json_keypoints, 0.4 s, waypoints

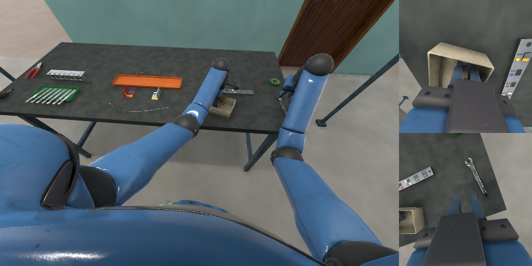R 706 -253 142, 44 -3 -90, -6 -100 0, 26. L 687 69 19, 0 1 -100, 100 -10 0, 17. Camera 98 17 616, 53 13 -84, 24 -97 0
{"right": {"points": [653.7, -249.7, 250.0, 707.4, -230.3, 142.0, 704.7, -276.0, 142.2]}, "left": {"points": [687.5, 68.8, 138.7, 705.4, 67.7, 18.6, 668.7, 71.3, 18.7]}}

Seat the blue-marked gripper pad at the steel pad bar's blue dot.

{"right": {"points": [653.7, -249.8, 250.0, 707.4, -230.4, 142.0, 704.7, -276.1, 142.1]}, "left": {"points": [687.1, 68.7, 138.5, 712.7, 66.8, 18.5, 661.0, 71.9, 18.6]}}
